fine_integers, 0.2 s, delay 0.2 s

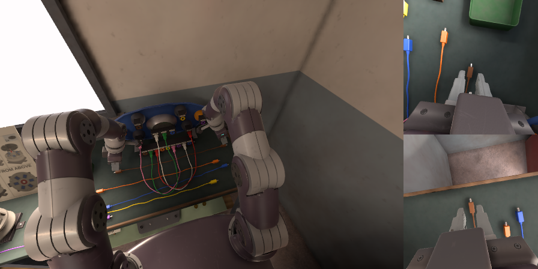R 488 -283 62, 0 -34 -94, -100 -2 1, 25. L 487 244 63, 0 34 -94, 100 0 0, 25. Base. Camera 19 -23 693, 63 -19 -75, -29 -96 0
48755,-28264,6230,20570,-20116,3473,2472,48747,24416,6332,-20287,-20289,-3572,2472,0,0,0

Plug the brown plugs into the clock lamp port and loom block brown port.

48720,-28250,5478,20541,-20118,3492,2472,48760,24502,5619,-20331,-20237,-3594,2472,-10,-1,0
